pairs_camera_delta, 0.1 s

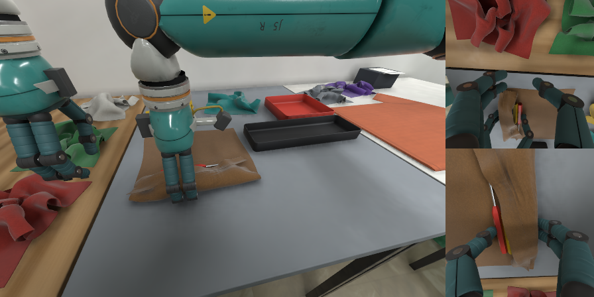R -70 56 300, 0 79 61, 19 60 -78, 66, tips 0 -47 145, 12 35 146, -12 36 147. L -232 16 261, 0 79 61, -21 -60 78, 42, tips 0 30 145, 12 -29 147, -12 -29 147. Base. Head -12 38. Camera 248, 0 -79 -61

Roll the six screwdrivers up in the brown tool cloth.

R: position x=+1 y=+2 z=-2 rotation rx=-0.1 ry=+0.0 rz=+0.0 grip=-15 thumb thumb_x=+0 thumb_y=+7 thumb_z=+0 index index_x=+0 index_y=-4 index_z=-1 middle middle_x=+0 middle_y=-5 middle_z=+0 | L: grip=+1 thumb thumb_x=+0 thumb_y=+0 thumb_z=+0 index index_x=+0 index_y=+0 index_z=+0 middle middle_x=+0 middle_y=+0 middle_z=+0 | base forward=+0 left=+0 turn_left=+0.0
